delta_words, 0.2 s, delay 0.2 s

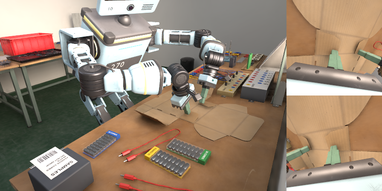R 176 421 768, 28 92 29, -63 40 -67, 0. L 268 419 863, -29 90 -31, -64 -43 -64, 0. Base. Camera 445, -2 40 92, 100 5 0

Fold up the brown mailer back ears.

R left 26 up 43 near 28 open 1 L right 27 up 43 away 28 B500500500
